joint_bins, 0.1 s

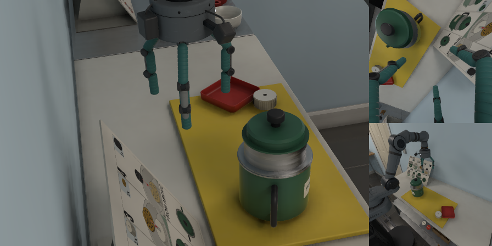R joints 3 -11 22 77 -29 97 -21, 590 49 254, 0 0 -100, 0 100 0, 128. Torso joints 802. Base. Camera 513 933 815, 8 -82 -56, -100 -6 -6

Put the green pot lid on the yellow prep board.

127 129 123 136 130 124 140 175 128 128 128 128
